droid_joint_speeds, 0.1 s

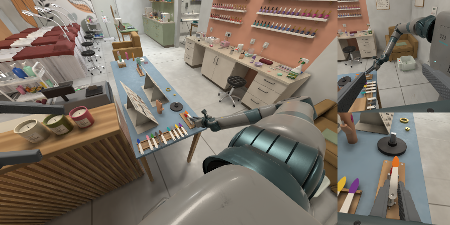R joints -17 78 -32 110 -22 -37 -73, 487 -578 71, 77 -17 -61, -21 -98 0, 18. L joints 55 35 -18 125 -55 82 -15, 399 76 576, -31 -88 -35, -95 29 10, 128. Torso joints 855. Base. Camera 118 -50 781, 55 -42 -72, -60 -80 0

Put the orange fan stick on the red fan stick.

[0.02, -0.07, -0.01, -0.06, -0.03, 0.03, -0.03, 0.90, 0.00, 0.00, 0.00, 0.00, 0.00, 0.00, 0.00, 0.00, 0.000, 0.000, 0.000, 0.00]
